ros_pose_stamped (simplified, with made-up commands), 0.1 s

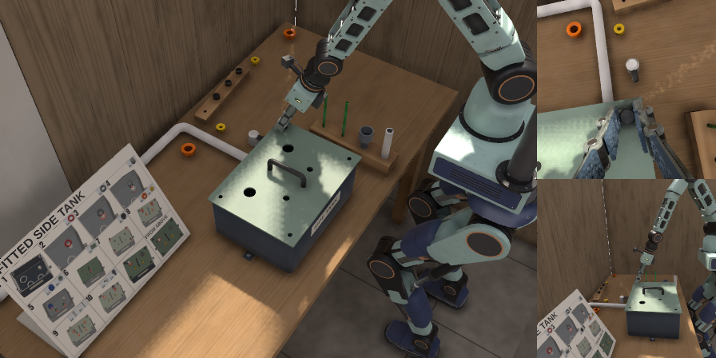R 501 160 172, 40 4 -92, 10 -99 0, 20. Base. Camera -113 1114 1324, 36 -52 -78, -82 -57 -1
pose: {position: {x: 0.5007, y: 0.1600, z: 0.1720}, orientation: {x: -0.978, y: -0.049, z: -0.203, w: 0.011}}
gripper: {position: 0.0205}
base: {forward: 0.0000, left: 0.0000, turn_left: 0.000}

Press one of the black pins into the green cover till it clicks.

pose: {position: {x: 0.5001, y: 0.1608, z: 0.1590}, orientation: {x: -0.978, y: -0.050, z: -0.201, w: 0.011}}
gripper: {position: 0.0000}
base: {forward: 0.0001, left: 0.0001, turn_left: 0.000}
